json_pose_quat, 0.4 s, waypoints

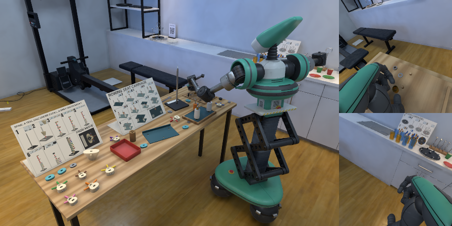R 547 -363 169, 27 22 -94, 64 -77 1, 34, tips 16 13 110, 15 80 110, 6 44 74, -10 40 66, -21 39 60. L 649 244 27, -4 -34 -94, -100 9 1, 15, tips 17 -26 106, 17 -68 107, 6 -43 74, -10 -41 66, -21 -39 60. Base. Camera -1176 1095 940, 83 -27 -49, -31 -95 1
{"right": {"position": [0.547, -0.363, 0.169], "rotation": [0.057, -0.926, -0.334, -0.166], "gripper": 0.034, "thumb": [0.016, 0.013, 0.110], "index": [0.015, 0.080, 0.110], "middle": [0.006, 0.044, 0.074], "ring": [-0.010, 0.040, 0.066], "little": [-0.021, 0.039, 0.060]}, "left": {"position": [0.649, 0.244, 0.027], "rotation": [0.132, 0.664, -0.727, 0.115], "gripper": 0.015, "thumb": [0.017, -0.026, 0.106], "index": [0.017, -0.068, 0.107], "middle": [0.006, -0.043, 0.074], "ring": [-0.010, -0.041, 0.066], "little": [-0.021, -0.039, 0.060]}, "base": [0.000, 0.000, 0.000]}

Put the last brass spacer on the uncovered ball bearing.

{"right": {"middle": [0.006, 0.044, 0.075], "ring": [-0.010, 0.040, 0.065], "little": [-0.021, 0.039, 0.059]}, "left": {"position": [0.658, 0.243, 0.012], "rotation": [0.130, 0.664, -0.727, 0.116], "gripper": 0.014, "thumb": [0.017, -0.025, 0.106], "index": [0.017, -0.067, 0.107], "middle": [0.006, -0.044, 0.074], "ring": [-0.010, -0.040, 0.065]}}
